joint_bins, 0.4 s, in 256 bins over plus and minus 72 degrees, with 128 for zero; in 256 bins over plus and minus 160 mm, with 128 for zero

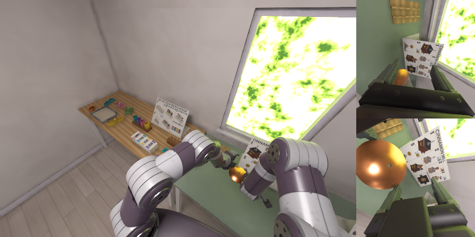R joints -7 26 34 120 33 -49 -81, 469 -233 1179, 67 -33 -67, 52 -43 74, 80. L joints -31 29 49 73 -14 -20 -73, 539 -117 1177, 60 -45 -66, 61 -29 74, 80. Torso joints 986. Base. Camera 22 31 1871, 71 28 -65, 37 -93 0

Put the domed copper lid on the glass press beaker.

128 128 128 128 128 128 128 218 128 128 128 128 128 128 128 218 128 135 121 123
